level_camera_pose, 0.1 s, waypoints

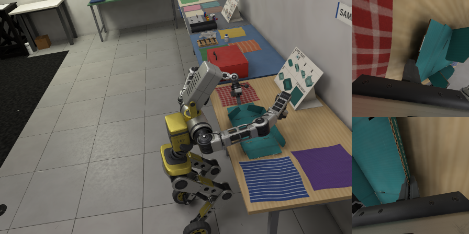R 430 1161 1361, -32 95 1, 94 31 12, 2. L 284 1187 1640, 6 79 -61, 9 -61 -78, 0. Base. Camera 2006, -9 59 80, 99 15 0
R607790590468595501594531512002 L571797660506579439509439422000 B500500500

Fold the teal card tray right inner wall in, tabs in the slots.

R607793591474596498596526511000 L571791657507579439509439422000
